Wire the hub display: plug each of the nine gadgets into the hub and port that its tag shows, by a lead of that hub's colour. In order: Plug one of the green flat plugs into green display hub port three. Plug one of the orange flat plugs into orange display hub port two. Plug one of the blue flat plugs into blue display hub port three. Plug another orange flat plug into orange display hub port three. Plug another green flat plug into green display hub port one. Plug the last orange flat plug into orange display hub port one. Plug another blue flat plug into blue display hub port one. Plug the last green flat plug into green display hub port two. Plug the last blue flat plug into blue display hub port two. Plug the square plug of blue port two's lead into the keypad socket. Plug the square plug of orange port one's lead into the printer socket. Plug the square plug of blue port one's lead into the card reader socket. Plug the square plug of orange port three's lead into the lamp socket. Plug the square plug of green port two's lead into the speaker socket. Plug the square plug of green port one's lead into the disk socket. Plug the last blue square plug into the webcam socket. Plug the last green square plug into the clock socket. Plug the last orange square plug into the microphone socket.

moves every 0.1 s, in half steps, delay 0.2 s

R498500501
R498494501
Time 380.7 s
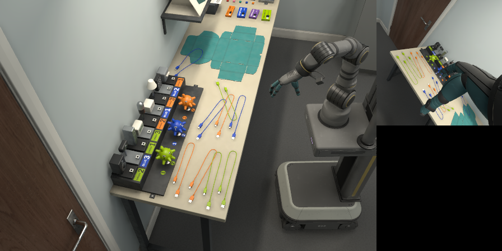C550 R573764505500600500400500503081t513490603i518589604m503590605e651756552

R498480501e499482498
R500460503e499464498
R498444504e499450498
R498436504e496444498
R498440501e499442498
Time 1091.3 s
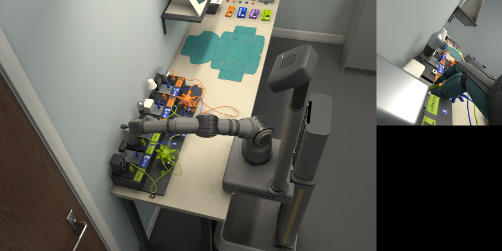C550 R426838534492598517542488590003t512528604i514549606m506538552e495777482

hold
R500500503495500496500
hold
hold
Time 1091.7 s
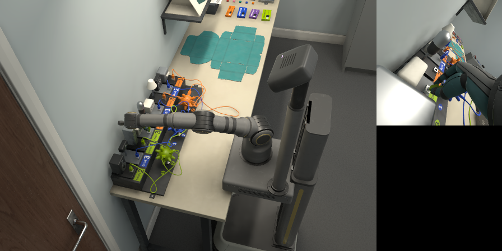C550 R426838534502600504541496591003t512528604i514549606m506538552e492780489

hold
R503498500507492503500
R504496499515486507500
R506496495523488511500
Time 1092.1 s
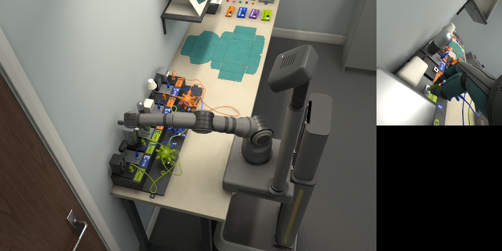C550 R426838534502600503542496591003t512528604i514549606m506538552e492780489

R506498495529496513500
R505500496525502511500
R503502498519502509500
R502502499511502505500
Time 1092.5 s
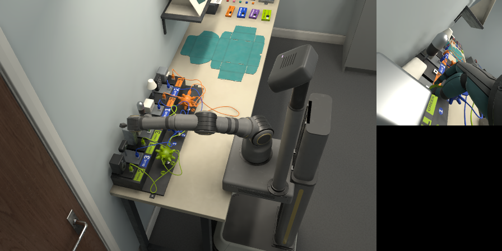C550 R426838534497599513537489592003t512528604i514549606m506538552e494777484

R503502500
R503502500501500502500
R501502502496500501500
R501500504484498495500
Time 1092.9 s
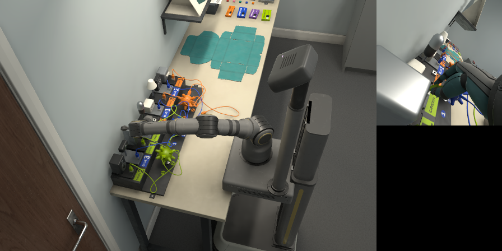C550 R426838534494597522539482591003t512528604i514549606m506538552e495777481

R497500507473498487500
R497500510469500481500t501509498m500500501
R496500508470500480500
R496500505478500484500i501492497
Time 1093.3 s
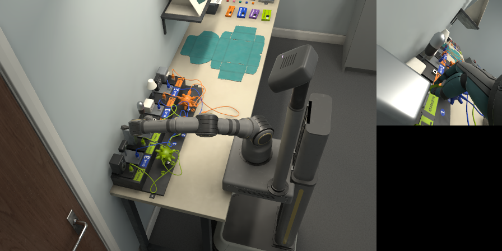C550 R427839534496599516538487592003t512528604i514549606m506538552e495777483

hold
hold
hold
hold
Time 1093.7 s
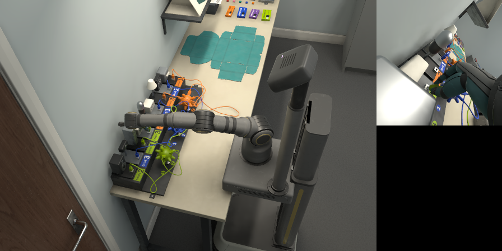C550 R426839534505600503537496593003t512528605i513549605m506538553e492780489

hold
R500502503496500495500
R498502504494500492500
R496502505494494492500
R497504502495488494500
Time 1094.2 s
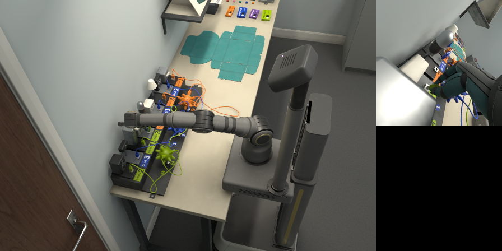C550 R426839534506600502537496593003t512528605i513549605m506538553e492780490

R498504501498484497500t502511497i502490497
R498504501497484500500t502513496i502488496
R500504503498490501500t502514495i502487495
R500504503500498500500t502515494i502485494m500500499
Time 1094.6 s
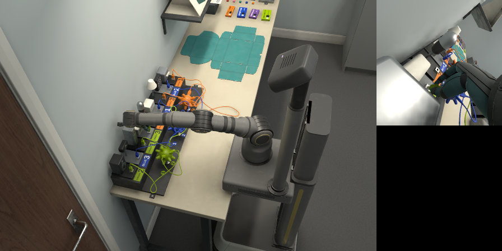C550 R426839534510600499533497594003t512529605i514549605m506538553e491781491

R500504503500506500500t502517494i503483493
R498504504502508499500i503483493
hold
R498504501500504500500t502517494
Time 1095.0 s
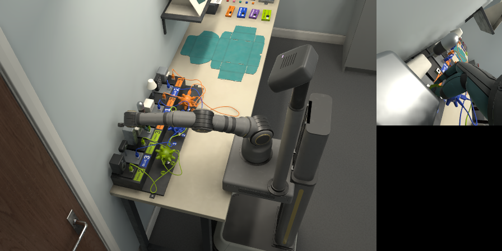C550 R426839535510600499530498595002t512529604i515549605m506538553e491780491

hold
hold
hold
R501502502501504502500
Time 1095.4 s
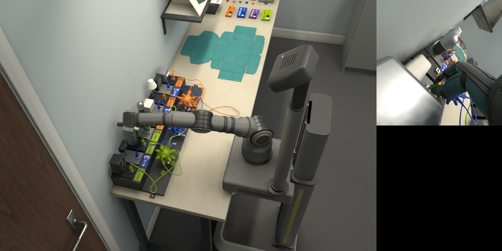C550 R425839535510600499533497595002t512529604i517548606m506538553e490782492

R503502500502510506500
R504502502503514508500
R506502501501516509500
R503502500500516507500
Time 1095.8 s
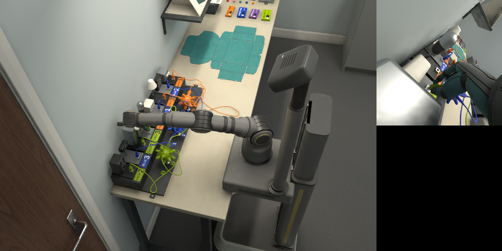C550 R426839535508600500535497594002t512529604i517548606m506538553e491782492

R503502500501514504500
R501504502500508503500
R501504502498502501500
R500504503497496500500
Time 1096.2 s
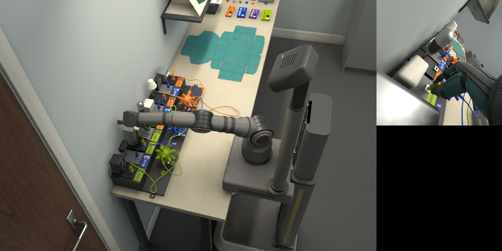C550 R426839535505600500543498590001t512529604i517548605m506538553e491782492

R500504503496494498500
hold
hold
hold
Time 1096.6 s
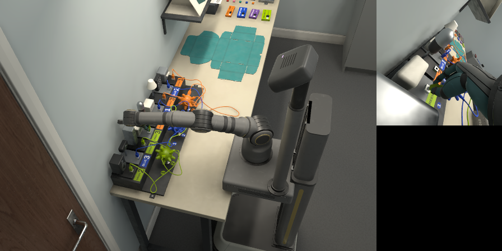C550 R426839535505600499542499591001t511529604i517548605m506538552e491781492

hold
R497504502500496500500t503520492i500481491
R495504504500494500500t503521492i500480491
R495506504500492500500
R495506504500490500500
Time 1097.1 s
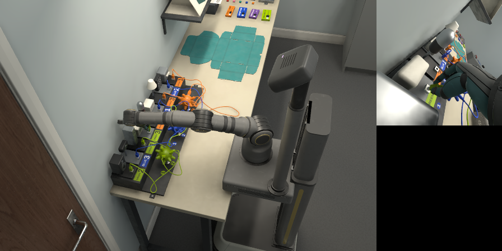C550 R426839535505600498540499592001t511530604i515548605m506538552e491781492

R495506504
R496508505500492500500
R497508502500498500500
R496510501500502500500
